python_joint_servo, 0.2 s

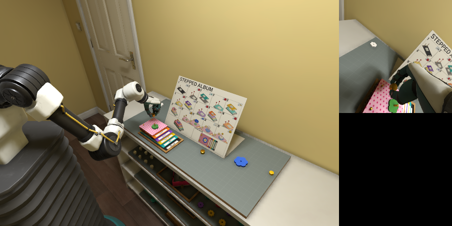R joints 8 23 99 -1 -79 43, 470 -418 924, 0 -1 -100, 77 -64 0, 12, tips 14 30 124, 23 57 125, 5 58 125, -10 42 56, -22 41 51. Torso joints 440. Base. Camera -461 -668 1558, 82 14 -56, 11 -99 -8
arm.servo_j([0.142, 0.406, 1.733, -0.024, -1.378, 0.743])
arm.gripper.move(0.012)
arm.move_thumb(0.014, 0.030, 0.124)
arm.move_index(0.023, 0.057, 0.125)
arm.move_middle(0.005, 0.058, 0.125)
arm.move_ring(-0.010, 0.042, 0.056)
arm.move_little(-0.022, 0.041, 0.051)
torso.move(0.440)
base.move(0.000, 0.000, 0.000)

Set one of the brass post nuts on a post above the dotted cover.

arm.servo_j([0.137, 0.411, 1.738, -0.020, -1.378, 0.747])
arm.gripper.move(0.000)
arm.move_thumb(0.015, 0.047, 0.119)
arm.move_index(0.021, 0.047, 0.122)
arm.move_middle(0.005, 0.050, 0.121)
arm.move_ring(-0.011, 0.042, 0.056)
arm.move_little(-0.021, 0.041, 0.051)
base.move(0.008, 0.007, 0.000)
